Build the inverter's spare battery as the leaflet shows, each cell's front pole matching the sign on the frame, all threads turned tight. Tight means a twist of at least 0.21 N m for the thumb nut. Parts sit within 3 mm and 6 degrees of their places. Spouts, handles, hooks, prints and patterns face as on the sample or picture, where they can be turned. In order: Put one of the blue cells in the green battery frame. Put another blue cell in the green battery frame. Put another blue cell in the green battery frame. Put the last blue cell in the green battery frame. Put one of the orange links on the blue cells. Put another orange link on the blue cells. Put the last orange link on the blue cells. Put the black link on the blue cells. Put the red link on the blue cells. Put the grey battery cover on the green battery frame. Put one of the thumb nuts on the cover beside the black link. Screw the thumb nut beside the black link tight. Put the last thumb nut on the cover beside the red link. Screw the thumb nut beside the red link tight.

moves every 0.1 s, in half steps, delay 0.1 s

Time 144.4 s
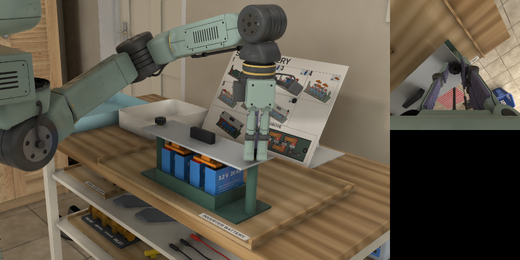C518 R531573463500600500493500400026e468537522

R500500500500612500500
R500500500500612500500e498496499
R500500500500610500500
R500500500500612500500e497496500
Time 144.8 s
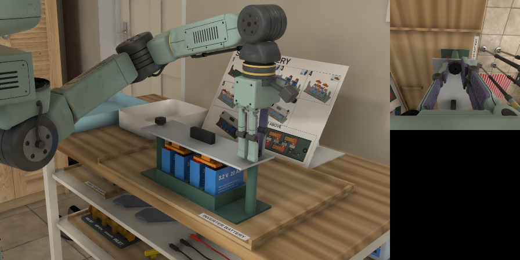C518 R531573463500600500421500439026e468537522

R500500500499610502500e500498500
R500500500500610500500e500500500
R500500500500610500500e501500498
R500500500500610500500e498496499
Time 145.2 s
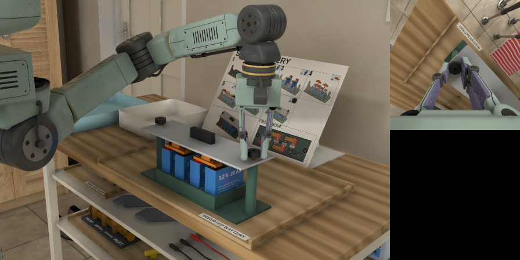C518 R531573463500600500401500517026e468537522

R500500500500612500500e500498500
R500500500500612500500e504508501
R500500500500612500500e501500498
R500500500500612500500e501498498
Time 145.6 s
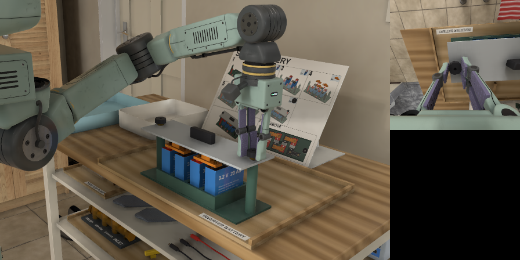C518 R531573463500600500447500585026e468537522

R500500500500610500500e498494499
R500500500500612500500
R500500500500612500500
R500500500500604500500
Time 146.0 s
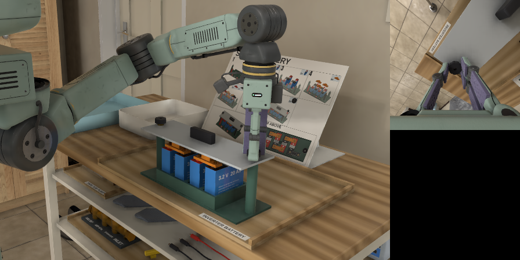C518 R531573463500600500526500597026e468538522

R500500500500568500500
hold
hold
R500500500500500500500
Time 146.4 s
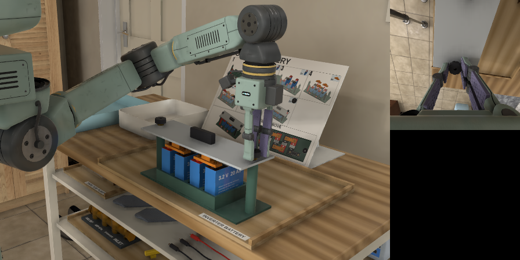C518 R531573463500600500562500579026e471543522

R500500500500498500510
R500500500500484500508
R500500500500462500500
R500498500500432500500e486472500
R500500500500404500500
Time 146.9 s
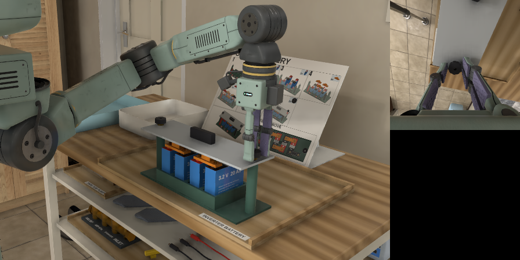C518 R531573463500600500551500586034e470542522

R500500500500392500500
R500500500500388500500
R500500500500388500500
R500500500500390500500
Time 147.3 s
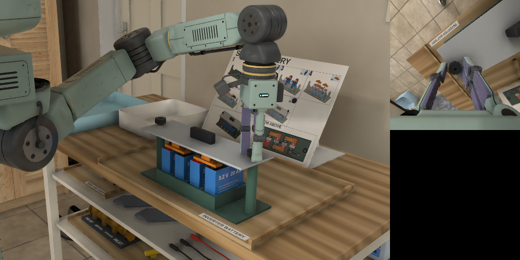C518 R531573463500600500476500597034e466534522

R500498500500392500500e488476496
R500498500500390500500e494488498
R500500500500390500500e500504503
R500500500500388500500e497498500
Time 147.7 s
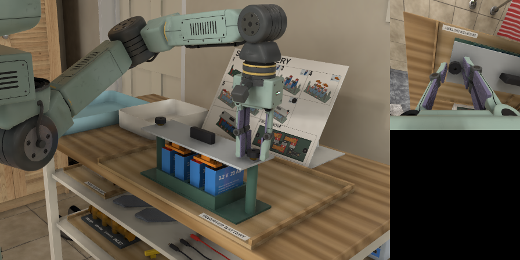C518 R531573463500600500408500538034e464529521

R500500500500388500500e499502502
R500500500500390500500e499502502
R500500500500392500500e502504501
R500500500500390500500e500500500
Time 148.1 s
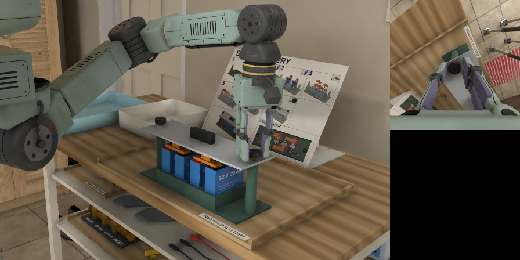C518 R531573462500600500406500467034e464528521

R500500500500388500500e500500500
R500500500500390500500e498496499
R500500500500390500500e500500500
R500500500500388500500e498496499
